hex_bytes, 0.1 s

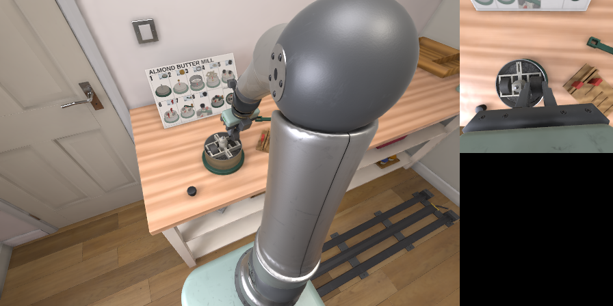R 16 497 514, -17 94 29, 87 0 49, 23. Camera 628, 0 77 64, 100 0 0

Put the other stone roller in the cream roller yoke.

7FB7F88007F6800808FF5
